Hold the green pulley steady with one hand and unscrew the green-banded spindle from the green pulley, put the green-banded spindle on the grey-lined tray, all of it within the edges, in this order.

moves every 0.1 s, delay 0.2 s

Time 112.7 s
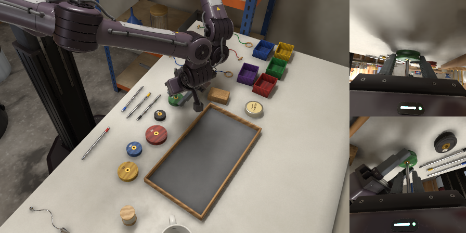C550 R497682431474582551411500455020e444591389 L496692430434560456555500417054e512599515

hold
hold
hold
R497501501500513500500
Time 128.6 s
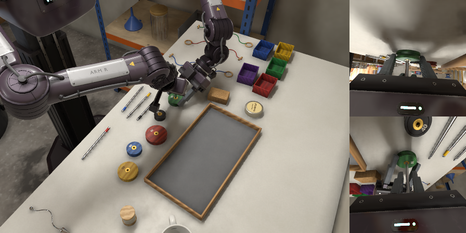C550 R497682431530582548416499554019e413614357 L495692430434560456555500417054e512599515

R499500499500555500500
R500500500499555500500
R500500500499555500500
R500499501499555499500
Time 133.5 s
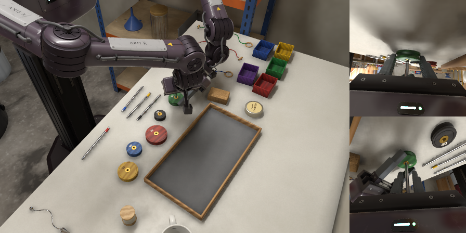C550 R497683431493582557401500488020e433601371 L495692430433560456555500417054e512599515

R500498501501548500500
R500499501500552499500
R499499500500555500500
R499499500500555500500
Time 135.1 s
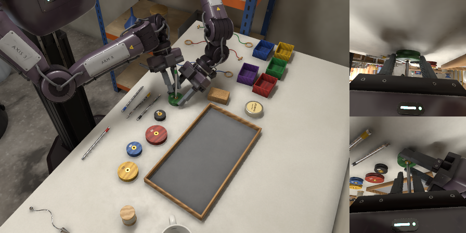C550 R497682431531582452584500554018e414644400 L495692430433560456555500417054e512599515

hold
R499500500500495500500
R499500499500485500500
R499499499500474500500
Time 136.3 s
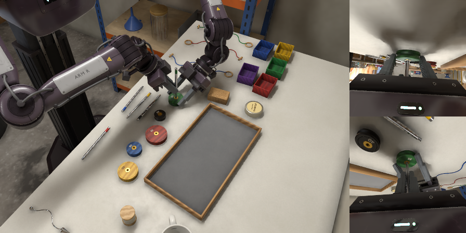C550 R497682431554582518469499595006e408624361 L495692430434560456556500417054e512599515

R499500501500452500500
R499500501499452499500
R498500501499452499500
R498500501499453500500
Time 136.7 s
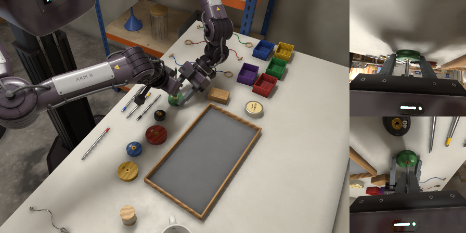C550 R497682431532582548417499556007e411616357 L495692430434560456556500417054e512599515

R498500502499455500500
R497501502500459500500
R497501502500466499500e542471555
R497500501499473499513
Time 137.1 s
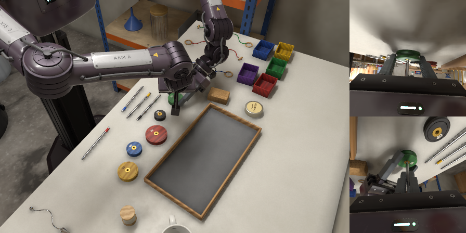C550 R497682431488581557402499481007e436600374 L495692430433560456555500417054e512599515

R498499500499483499500e519485540
R499499500499493499500
hold
hold
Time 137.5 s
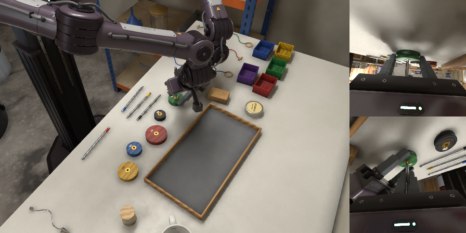C550 R497682431474581552411500455012e444593390 L496692430434560455555500417054e512599515

hold
hold
hold
hold
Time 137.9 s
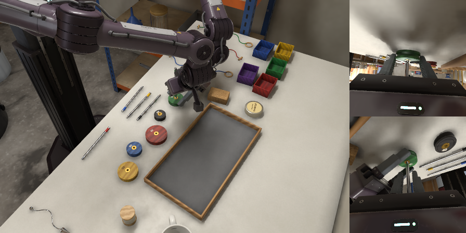C550 R497682431474582551411500455020e444593390 L495692430433560456555500417054e512599515

hold
R495501501500512500500
R495501501500526500500e474517446
R497499498500536500500
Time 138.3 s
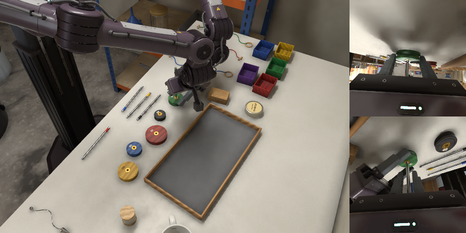C550 R497682432478582553408500462020e442595385 L496692430433560456555500417054e512599515

R499498499500542500500
R500498500500547499500
R500498501500552499500
R500499501500555500500e460529483
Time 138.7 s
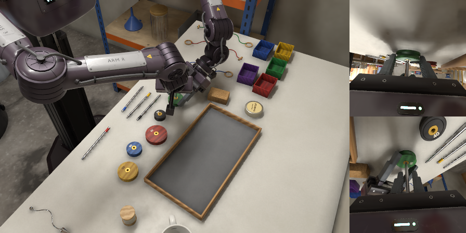C550 R497682431508582556401500514020e428604365 L495692429433560456555500417054e512599515

R500499500500555500500
R500499499500555500500
R499500499500555500500
R499500500500555500500
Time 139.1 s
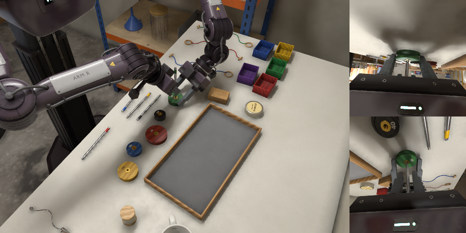C550 R497682431550582527453500589020e409620358 L495692430433560456555500417054e512599515

R499500501500555500500
R500499501499555499500
R500499501499555500500
R497500501499550501500
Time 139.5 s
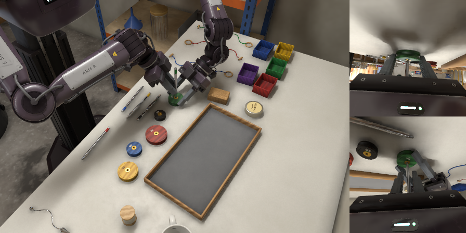C550 R497681431554582480536499593020e411638381 L495692430433560456555500417054e512599515

R496501501498539501500
R498500500499525500480
R499500500499511500500
hold
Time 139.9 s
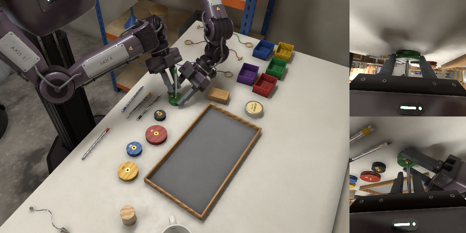C550 R497682431532582453583500556020e414644402 L495692430433560456555500417054e512599515

hold
R498499500
hold
R499499500500493500500
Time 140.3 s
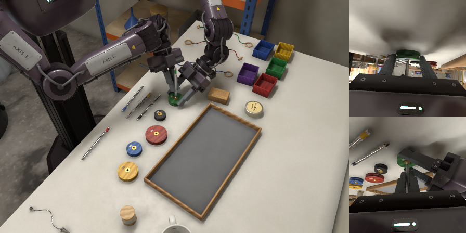C550 R497682431531582452584500554007e415644402 L495692430433560456555500417054e512599515

R499499500500483500500
R499499500500471500500
R499499499500460500500
R499498500500454500500
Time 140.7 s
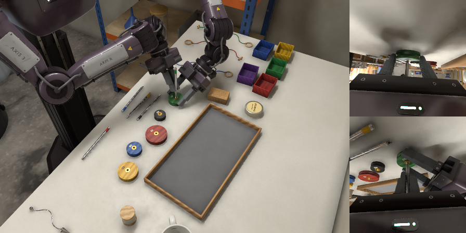C550 R497682431540582459573500569007e413644399 L495692430433560456556500417054e512599515

R499499500500453500500
R499499500500452500500
R499499500500452500500
R498499501499452500500
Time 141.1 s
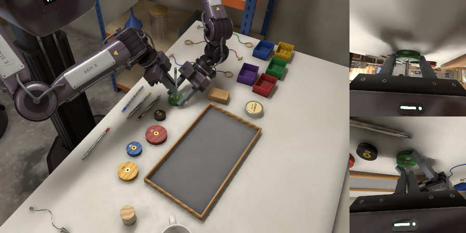C550 R497682431557582500501499600007e412628366 L495692430434560455556500417054e512599515

R498499501499452500500
R499499501500452500500
R499499501500452500500
R499499501500452499500
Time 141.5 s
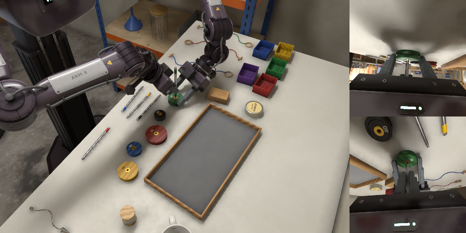C550 R497682431546582534440500580007e410618357 L495692430434560455556500417054e512599515

R498499501500452499500e540471518
R498500501500453500500
R497500501500454500500
R497500501500459499500
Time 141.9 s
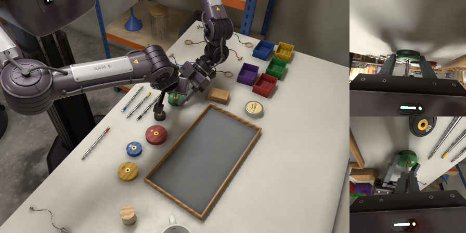C550 R497682431505582558400499509007e427603364 L495692430433560456556500417054e512599515

R497500501499467499500
R498499501499476499513
R498499501499487499500
R498499500
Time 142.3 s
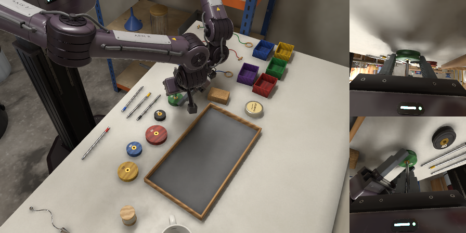C550 R497682431476581553409500459007e443594387 L495692430433560456555500417054e512599515

R497499500500499500500
hold
hold
hold
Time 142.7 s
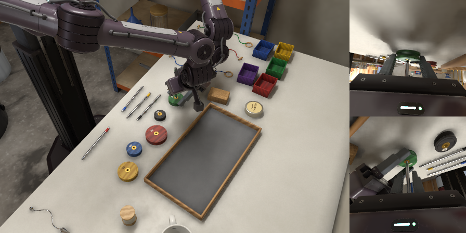C550 R497681431474582552411500455020e444593391 L495692430434560456555500417054e512599515

R497499500
hold
hold
hold
hold
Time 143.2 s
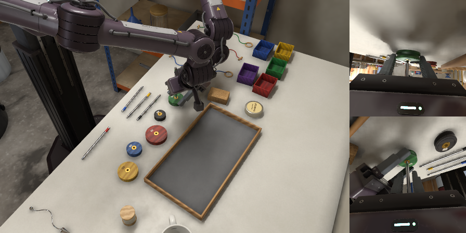C550 R497681431474582551411500455020e445593391 L495692430433560456555500417054e512599515

hold
Re501506509
R496501500500506500500
R495501501500518500500e482513458
R496500500500529500500e468520442
R498498499500537500500e458529445
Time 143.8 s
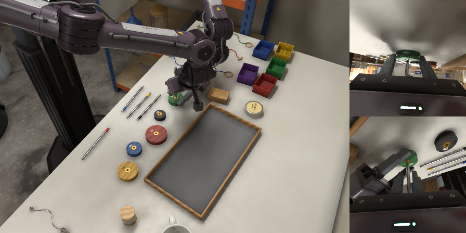C550 R497682431476582552409500458020e444595389 L496692430433560456555500417054e512599515

R499498499500542500500
R500498501500546499500
R500498502500550499500
R499499501500553500500
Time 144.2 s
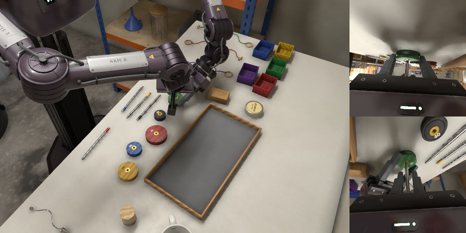C550 R497682431511582556402500520020e420611361 L495692430433560456555500417054e512599515

R499500499500555500500
R500500499500556500500
R500500499500555500500
R499500500500555500500
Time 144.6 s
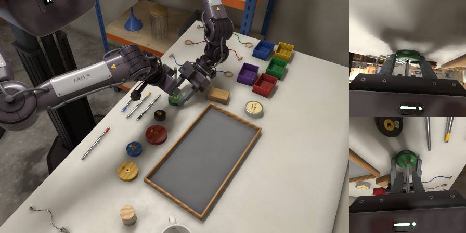C550 R497682431545582535439500579020e408621358 L495692430434560456555500417054e512599515

R499499501499555499500
R500499501499555499500
R499500500499555500500
R497500500499547501500
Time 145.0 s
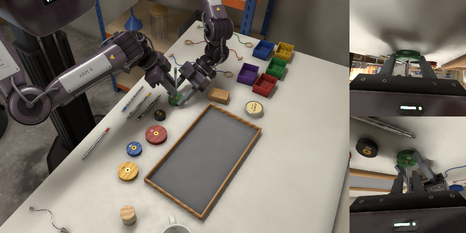C550 R497681431555582484530499595020e410641383 L495692430433560456555500417054e512599515

R497499501499537501480
R498499501499522500500
hold
R499500500500501500500
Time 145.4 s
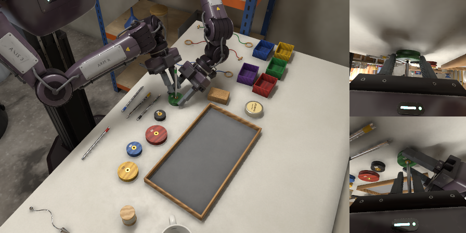C550 R497682431534582455580500560020e413644399 L495692430433560456555500417054e512599515

R499500500500500500500
hold
hold
R499499500500492500500
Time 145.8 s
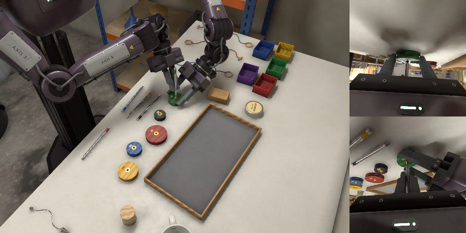C550 R497682431531582452584500554007e414644400 L495692430433560456555500417054e512599515

R499499499500480500500
R499499499500468500500
R499499499500458500500
R499499500500454500500e497477445
